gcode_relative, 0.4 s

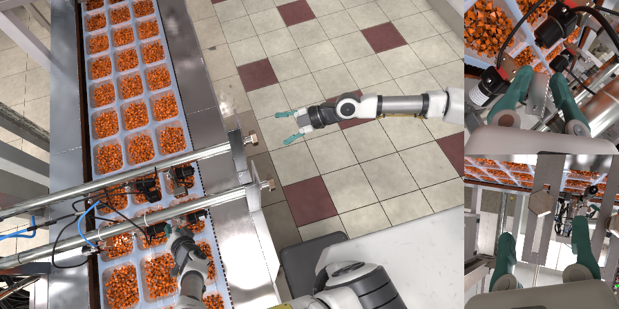R 518 136 1154, 20 85 -49, -92 -1 -39, 72. L 338 562 1043, 68 37 -63, 38 56 73, 22. Camera 159 328 1888, 40 -2 -91, -27 -96 -10

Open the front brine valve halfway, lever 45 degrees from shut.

T2 G91 G1 X-0.8 Y-1.8 Z-2.6 A-7.1 B0.0 C0.1 S0.0
